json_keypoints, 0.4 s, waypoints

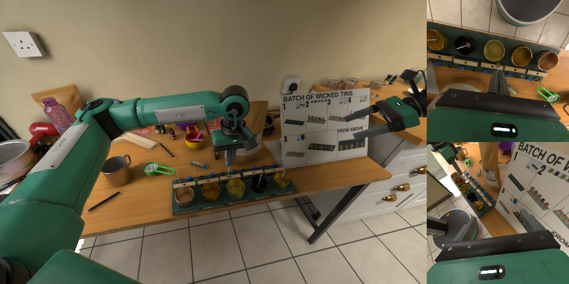R 697 -264 233, 3 77 -64, 100 -4 0, 100. L 518 93 133, 0 0 -100, -49 87 0, 1. Base. Head 18 38. Camera 137 26 518, 75 24 -62, 31 -95 0
{"right": {"points": [693.3, -356.7, 309.6, 637.0, -261.9, 233.2, 756.9, -267.0, 232.7]}, "left": {"points": [518.0, 93.2, 253.1, 512.6, 102.6, 133.1, 523.0, 84.3, 133.1]}, "base": [0.0, 0.0, 0.000], "head": [0.313, 0.662]}

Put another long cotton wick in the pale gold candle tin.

{"right": {"points": [693.3, -357.2, 309.4, 637.0, -262.4, 233.0, 756.9, -267.5, 232.5]}, "left": {"points": [495.5, 60.8, 218.2, 490.1, 69.5, 98.2, 500.0, 52.1, 98.2]}, "head": [0.311, 0.663]}
